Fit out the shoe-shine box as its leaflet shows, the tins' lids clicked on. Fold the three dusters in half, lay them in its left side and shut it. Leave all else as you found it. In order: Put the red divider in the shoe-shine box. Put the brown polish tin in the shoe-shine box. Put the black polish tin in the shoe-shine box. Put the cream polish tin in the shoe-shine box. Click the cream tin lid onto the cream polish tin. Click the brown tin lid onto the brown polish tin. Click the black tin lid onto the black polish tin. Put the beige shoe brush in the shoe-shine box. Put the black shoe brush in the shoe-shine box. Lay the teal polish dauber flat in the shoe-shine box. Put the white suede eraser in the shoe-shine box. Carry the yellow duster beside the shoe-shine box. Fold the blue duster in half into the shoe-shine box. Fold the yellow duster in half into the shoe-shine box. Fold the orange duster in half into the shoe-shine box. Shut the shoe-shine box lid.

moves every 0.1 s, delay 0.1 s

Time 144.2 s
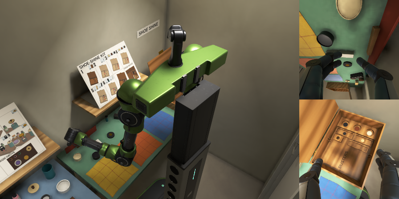C541 R578792636508587550599500484126t500425646i512574647m488574647e567785533 L397823514533589532430500572035t500527646i512474646m488474646e472783456

L492504515502497498500
L494503511502497498500
L496501506
hold
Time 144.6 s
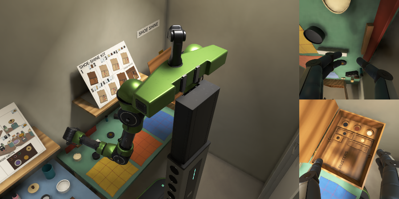C541 R577792636508587550599500484126t500425646i512574647m488574647e567785533 L394825520535587536428501569035t500527646i512474646m488474646e469782458

hold
hold
L497500504501499502500t500496500i500504500m500504500
L493501509502497503500t500495500
L488504515504495505500t500499500i500501500m500501500
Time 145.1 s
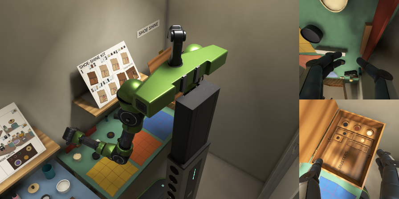C541 R578792636508587550599500484126t500425646i512574647m488574647e567785533 L394825521534587537427499568032t500525646i512476646m488476646e468782458

L484506519505494505500t500493498i500505499m500505499
L481509520504494505500t500499500i500502500m500502500
L480510519503494504500t500495498i500503499m500503499
L483510515502495503500t500502501i500500501m500500501
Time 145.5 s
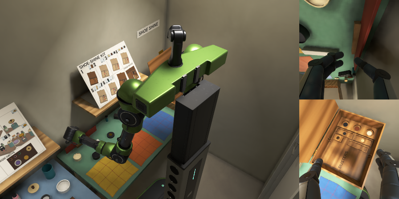C541 R578792636508587550599500484126t500425646i512574647m488574647e567785533 L388827527527586543423493563024t500521645i512480646m488480646e466781460

L488508510
L493504504501498501500i500499501m500499501
L498502501
hold
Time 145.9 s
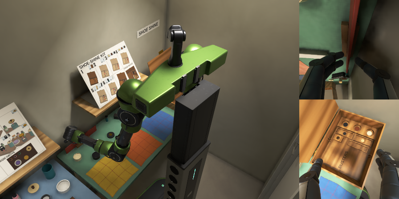C541 R577792636508587550599500484126t500425646i512574647m488574647e567785533 L383830531524586545421490560026t500522646i512479647m488479647e464781461

hold
hold
L500502499t500499500i500501500m500501500
L500504499
L501508499t500496499i500503499m500503499
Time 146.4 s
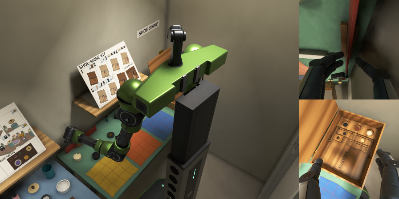C541 R578792636508587550599500484126t500425646i512574647m488574647e567785533 L383831531523586545421490560025t500522646i512479647m488479647e464781461

L501510499t500497500i500503500m500503500
L501512499t500495498i500504499m500504499
L501511499t500499500i500502500m500502500
L501509499t500497499i500502499m500502499
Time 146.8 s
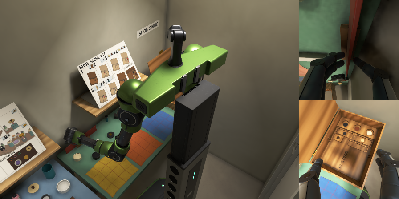C541 R578792636508587550599500484126t500425646i512574647m488574647e567785533 L383834531523586545421490560018t500517645i512483646m488483646e464781461

L500507499t500502501i500499500m500499500
Lt500498500i500502500m500502500
Lt500495498i500505499m500505499
Lt500492497i500506498m500506498
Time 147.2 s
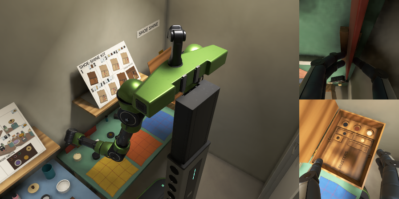C541 R577792636508587550599500484126t500425646i512574647m488574647e567785533 L383837531523586545421490560016t500517645i512484646m488484646e463781461

Lt500502501i500498501m500498501
L501499499t500505502
hold
hold
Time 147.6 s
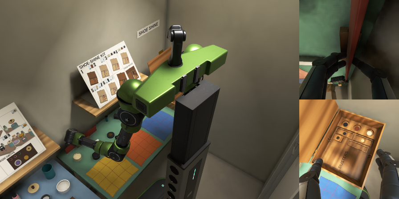C541 R578792636508587550599500484126t500425646i512574647m488574647e567785533 L383837531523586545421490560015t500516645i512484646m488484646e464781461

Lt500496500i500505500m500505500
hold
Lt500496500i500505500m500505500
Lt500496501i500505500m500505500
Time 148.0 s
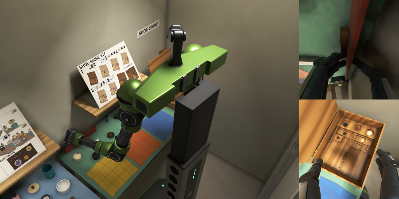C541 R578792636508587550599500484126t500425646i512574647m488574647e567785533 L383837531523586545421490560009t500513645i512488647m488488647e464781461

Lt500496501i500505500m500505500
Lt500495500i500505500m500505500
Lt500499500i500500499m500506500
Lt500489494i500509496m500508496
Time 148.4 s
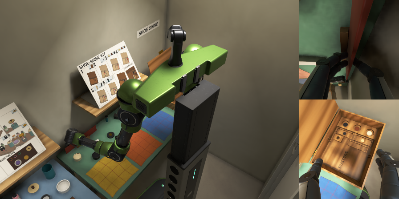C541 R578792636508587550599500484126t500425646i512574647m488574647e567785533 L383837531523586545421490560003t500511646i512490647m488492648e464781461

Lt500478487i500518491m500516491
Lt500470481i500524488m500522487
Lt500473483
Lt500474484i500523488m500523487
